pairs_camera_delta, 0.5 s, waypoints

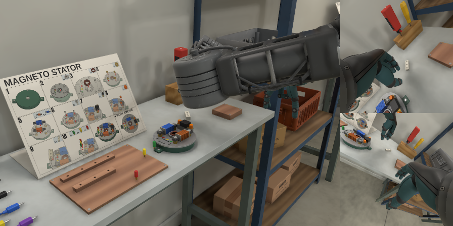R 357 -13 1057, -1 91 41, -64 -32 70, 86, tips 15 -4 125, 24 97 125, 6 98 125, -10 40 66. L 76 -46 1139, 0 91 41, 49 35 -80, 27, tips 15 -26 125, 24 -68 126, 6 -68 125, -10 -40 66. Base. Camera 529, 1 -91 -41

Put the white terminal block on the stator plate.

R: grip=-1 thumb thumb_x=+0 thumb_y=+0 thumb_z=+0 index index_x=+1 index_y=+0 index_z=+0 middle middle_x=+0 middle_y=+0 middle_z=+0 ring ring_x=+0 ring_y=+0 ring_z=+0 | L: position x=-4 y=-16 z=+36 rotation rx=+0.2 ry=-30.4 rz=-13.3 grip=+1 thumb thumb_x=+0 thumb_y=+0 thumb_z=+0 index index_x=+0 index_y=+0 index_z=+0 middle middle_x=+0 middle_y=+0 middle_z=+0 ring ring_x=+0 ring_y=+0 ring_z=+0 | base forward=+0 left=+0 turn_left=+0.0
